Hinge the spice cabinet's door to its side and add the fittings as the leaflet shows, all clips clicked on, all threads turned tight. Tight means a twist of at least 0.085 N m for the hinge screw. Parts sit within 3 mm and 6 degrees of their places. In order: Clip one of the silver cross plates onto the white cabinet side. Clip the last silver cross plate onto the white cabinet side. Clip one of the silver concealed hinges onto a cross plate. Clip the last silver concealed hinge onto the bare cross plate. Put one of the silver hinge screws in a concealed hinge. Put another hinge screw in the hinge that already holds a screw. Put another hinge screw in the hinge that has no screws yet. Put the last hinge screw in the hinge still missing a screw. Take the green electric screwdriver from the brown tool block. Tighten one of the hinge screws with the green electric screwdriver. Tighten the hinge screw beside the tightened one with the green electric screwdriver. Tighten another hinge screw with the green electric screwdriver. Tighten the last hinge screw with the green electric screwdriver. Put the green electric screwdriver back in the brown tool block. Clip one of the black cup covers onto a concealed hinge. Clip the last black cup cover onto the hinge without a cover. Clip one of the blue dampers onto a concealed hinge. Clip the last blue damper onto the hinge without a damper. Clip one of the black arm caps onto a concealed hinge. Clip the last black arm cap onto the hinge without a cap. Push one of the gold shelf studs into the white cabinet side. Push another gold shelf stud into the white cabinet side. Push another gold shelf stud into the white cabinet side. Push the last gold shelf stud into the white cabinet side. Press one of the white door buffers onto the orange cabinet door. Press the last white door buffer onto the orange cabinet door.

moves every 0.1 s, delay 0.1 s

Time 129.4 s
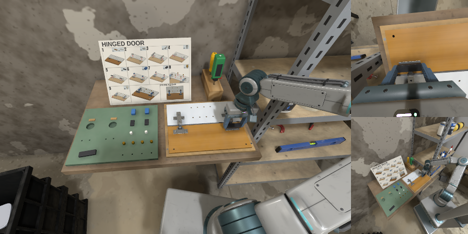C550 R560640355499600500400499491063e611554287

R500506500
R501505500
hold
hold
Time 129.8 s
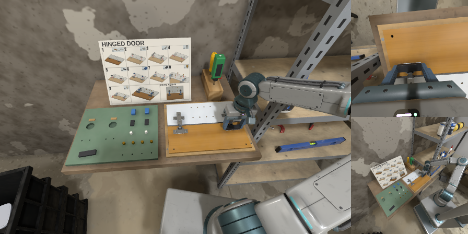C550 R560642355499600500400499491063e611555288

hold
R500504500
R500507500
R500510500e503506504
R500513500e504508505
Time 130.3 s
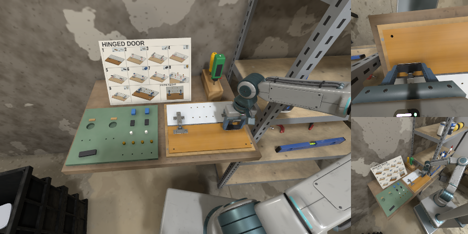C550 R560642355500600501400500491063e611555289

hold
hold
R500509500
R500505500
R500501500
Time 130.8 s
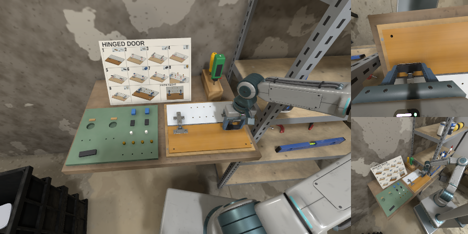C550 R560643355500600501400500491063e612555289

R500497500
hold
hold
hold
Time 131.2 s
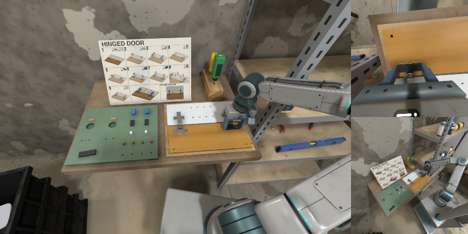C550 R560642355500600501400500491063e611555288

R500499500
R500500499500500501512
R500501499
hold
hold
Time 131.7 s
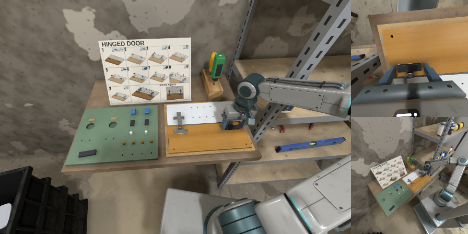C550 R560642355500600501400500491075e611555288

hold
R500500500
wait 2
R500491500
R497482499500500500511e498495496
